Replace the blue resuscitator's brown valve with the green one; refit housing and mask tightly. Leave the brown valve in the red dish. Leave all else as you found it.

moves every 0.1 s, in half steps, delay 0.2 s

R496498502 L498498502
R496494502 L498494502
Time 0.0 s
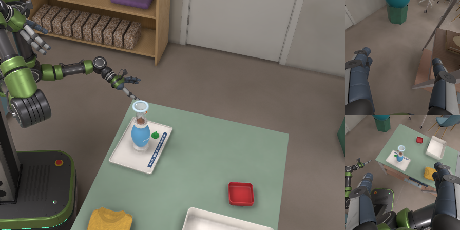C546 R403752575571571501522480404126t500425646i512574647m488574647e404764503 L476923698586551506507499400126t500575645i512426647m488426647e345886688

R496484502e504486502 L498484502e500486500
R498468502e506470502 L498468500e502468500
R498452502e506454502 L498452500e502452500
R496438502e504442504 L498438500e500446500
R496436502e502440504 L498436502e500446500
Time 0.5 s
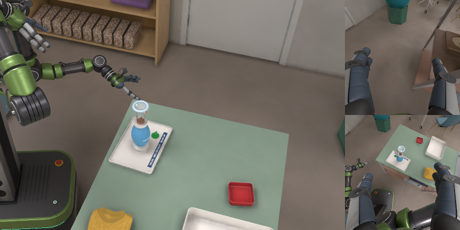C546 R403748575571571502522480404126t500425646i512574647m488574647e403759503 L476919698586551506507499400126t500575645i512426647m488426647e345882688

R496436502e502440504 L498436502e500446500
R496442502e504446502 L498444502e502446500
R498446502e504448502 L500446502e502446500
R498446502e504448502 L500446502e502446500
R498448502e504448502 L500446502e502446500
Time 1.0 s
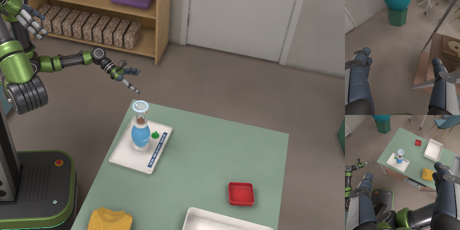C546 R402735575571571501522480404126t500425646i512574647m488574647e403747503 L476906698586551506507499400126t500575645i512426647m488426647e345870687

R496446502e504446502 L498446500e500446500
R496446504e504448502 L498446500e500446500
R496448502e504450502 L498450500e500446500
R496458502e506456500 L498458502e502446500
R496474502 L498474502e502462500
